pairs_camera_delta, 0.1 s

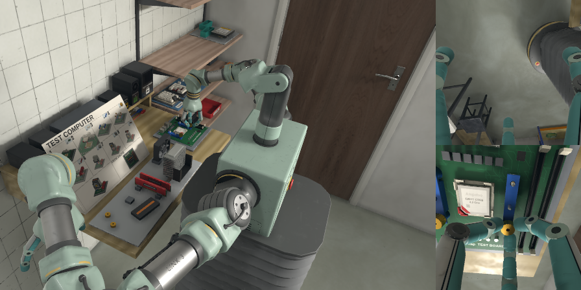R -132 -104 1705, -12 79 60, 74 -34 59, 16, tips 0 -16 145, 14 8 145, -12 10 145. L -337 244 782, -11 79 60, 9 -59 80, 142, tips 0 82 147, 71 -41 147, -71 -41 147. Base. Camera 1011, 12 -79 -60

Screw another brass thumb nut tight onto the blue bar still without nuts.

R: position x=+0 y=+0 z=+0 rotation rx=+4.3 ry=-28.8 rz=-22.0 grip=-3 thumb thumb_x=+0 thumb_y=+1 thumb_z=+0 index index_x=+0 index_y=+0 index_z=+0 middle middle_x=+2 middle_y=-2 middle_z=-1 | L: position x=+0 y=+0 z=+0 rotation rx=+0.1 ry=+0.0 rz=+0.0 | base forward=+0 left=+0 turn_left=+0.0
